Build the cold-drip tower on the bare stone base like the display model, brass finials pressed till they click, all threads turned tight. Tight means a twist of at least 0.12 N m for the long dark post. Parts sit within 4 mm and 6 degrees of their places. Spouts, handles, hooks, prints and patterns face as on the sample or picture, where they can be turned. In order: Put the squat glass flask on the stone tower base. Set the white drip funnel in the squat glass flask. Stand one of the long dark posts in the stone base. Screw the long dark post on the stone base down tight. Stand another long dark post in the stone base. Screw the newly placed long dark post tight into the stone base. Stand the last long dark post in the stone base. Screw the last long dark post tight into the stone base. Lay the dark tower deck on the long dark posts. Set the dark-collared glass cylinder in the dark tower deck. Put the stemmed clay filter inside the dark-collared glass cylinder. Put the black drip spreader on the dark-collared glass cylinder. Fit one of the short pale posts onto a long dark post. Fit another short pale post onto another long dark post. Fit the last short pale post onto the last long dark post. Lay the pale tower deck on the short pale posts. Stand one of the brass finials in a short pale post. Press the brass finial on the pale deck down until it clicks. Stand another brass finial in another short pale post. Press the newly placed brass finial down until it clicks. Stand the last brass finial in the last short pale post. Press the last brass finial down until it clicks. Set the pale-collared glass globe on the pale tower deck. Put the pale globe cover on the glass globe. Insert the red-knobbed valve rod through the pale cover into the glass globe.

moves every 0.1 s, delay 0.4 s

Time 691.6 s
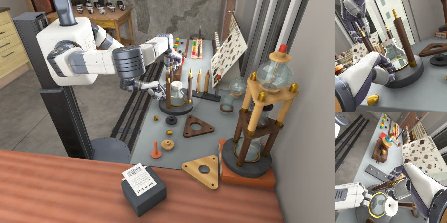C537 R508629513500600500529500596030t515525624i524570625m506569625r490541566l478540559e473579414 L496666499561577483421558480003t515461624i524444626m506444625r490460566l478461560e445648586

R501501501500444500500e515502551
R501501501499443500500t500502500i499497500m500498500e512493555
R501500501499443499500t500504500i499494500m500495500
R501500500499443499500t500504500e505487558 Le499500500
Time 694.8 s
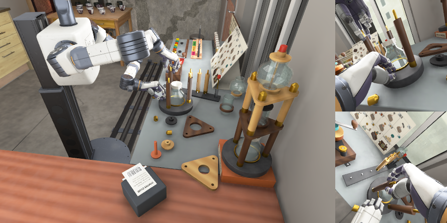C537 R508630513500600500600500499018t516530624i524562625m506563625r490543556l478541551e476562435 L496666500561577483421558480003t515462624i524444626m506444625r490460566l478461560e446648586

R501501500499541500500t501498500i500503500m500503500e497495534
R501500500499518500500t501496500i500505500m500505500
R501500499500487500500i500504500
R500501499500462500500t500499500i500504500r500499501l500499501
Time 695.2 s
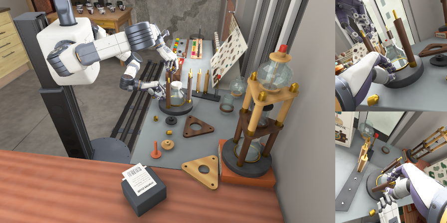C537 R508630513500600500567500426019t516529624i524562625m507563625r490543556l478541551e478563454 L496666500561577483421558480003t515462624i524444626m506444625r490460566l478461560e446648586

R500500499500449500500t499500500m500501500r500499502l501498503 Lt496518503
R500500500500445500500t499500500m500501500r500498506l501498505
R501500500501445501500r500499504l500499503 Lt497517503
R500500500500445501500r500497504l500500502
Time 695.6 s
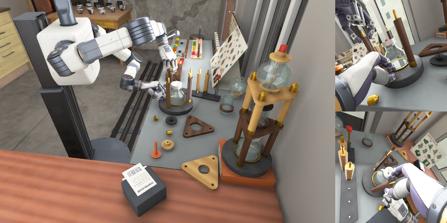C537 R508630513500600500565499424028t516525624i524567625m507568625r490543556l478541551e477561454 L496666500561577483421558480004t515462623i524444626m506444625r490460566l478461560e446648586

R500500499500445500500t499499500r500498503l500500502e491507448
R500500500501445500500r500499503
R501500500501447500500
R501501499501450501500r500500502l500500502e491515466
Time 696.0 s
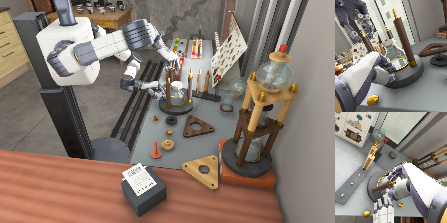C537 R508630513500600500598500480029t516525624i524569625m507569625r490541561l478539555e476561435 L496666499561577483421558480004t515462623i524444626m506444625r490460566l478461560e446648586

R501501499501453500500r500500502
R502500500501457500500r500501501
R502500500501459500500r500501501l501500501 Lt497516504
R502500500500460501500e503518497
